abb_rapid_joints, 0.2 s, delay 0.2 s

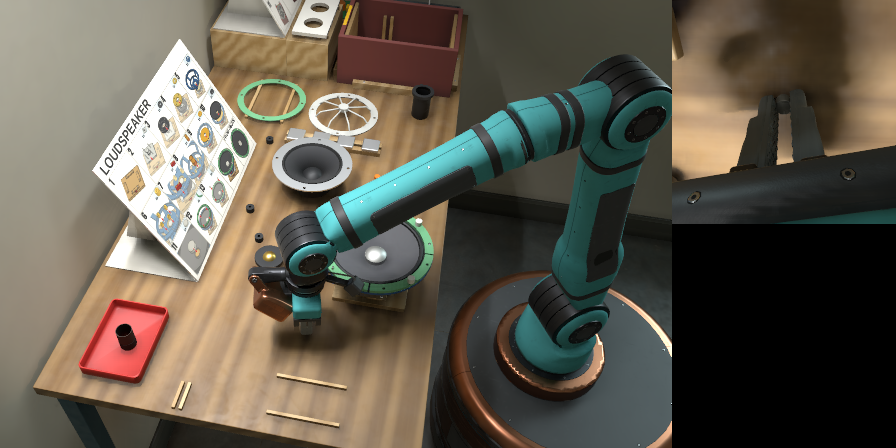R joints -28 4 108 0 67 13, 603 293 834, 0 0 -100, -26 97 0, 12. Base. Camera 448 965 1848, 11 -67 -73, -98 -18 3
MoveAbsJ [-28.4,4.2,108.4,0.0,67.0,13.5], vmax, fine, tool0;
g_MoveTo 11.9;
Set_base [0.0,0.0,0.0];

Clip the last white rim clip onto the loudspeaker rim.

MoveAbsJ [-28.3,2.9,105.9,0.0,70.8,13.3], vmax, fine, tool0;
g_MoveTo 0.0;
